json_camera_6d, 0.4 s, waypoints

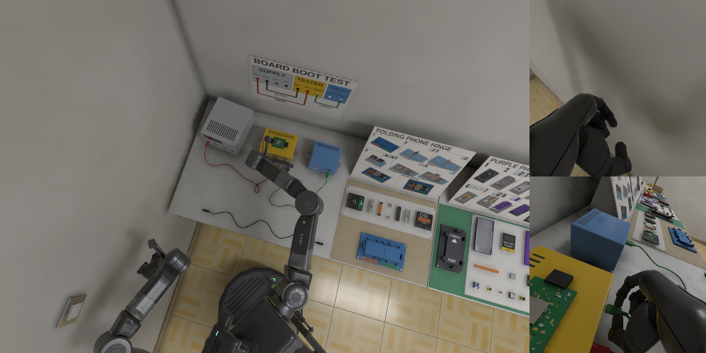R 90 -54 1446, 14 -2 99, 94 33 -13, 2, tips 16 35 106, 21 57 108, 6 45 62, -10 44 56, -22 42 51. L -455 328 1191, -35 -12 93, 72 -67 19, 14, tips 17 -26 107, 17 -67 108, 7 -43 74, -10 -40 66, -22 -39 60. Base. Camera 1416, 0 -26 -97
{"right": {"position": [0.090, -0.054, 1.446], "rotation": [0.321, -0.945, -0.064, 0.937, 0.327, -0.126], "gripper": 0.002, "thumb": [0.016, 0.035, 0.106], "index": [0.021, 0.057, 0.108], "middle": [0.006, 0.045, 0.062], "ring": [-0.010, 0.044, 0.056], "little": [-0.022, 0.042, 0.051]}, "left": {"position": [-0.455, 0.328, 1.191], "rotation": [-0.596, -0.735, -0.322, 0.721, -0.667, 0.188], "gripper": 0.014, "thumb": [0.017, -0.026, 0.107], "index": [0.017, -0.067, 0.108], "middle": [0.007, -0.043, 0.074], "ring": [-0.010, -0.040, 0.066], "little": [-0.022, -0.039, 0.060]}, "base": [0.000, 0.000, 0.000]}

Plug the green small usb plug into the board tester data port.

{"right": {"position": [0.093, -0.057, 1.448], "rotation": [0.183, -0.981, -0.055, 0.978, 0.188, -0.087], "gripper": 0.000, "thumb": [0.021, 0.054, 0.094], "index": [0.023, 0.037, 0.093], "middle": [0.006, 0.045, 0.062], "ring": [-0.010, 0.044, 0.055], "little": [-0.022, 0.042, 0.050]}, "left": {"position": [-0.455, 0.328, 1.191], "rotation": [-0.596, -0.735, -0.322, 0.721, -0.667, 0.188], "gripper": 0.014, "thumb": [0.017, -0.026, 0.107], "index": [0.017, -0.067, 0.108], "middle": [0.007, -0.043, 0.074], "ring": [-0.010, -0.041, 0.065], "little": [-0.021, -0.039, 0.060]}, "base": [0.000, 0.000, 0.001]}
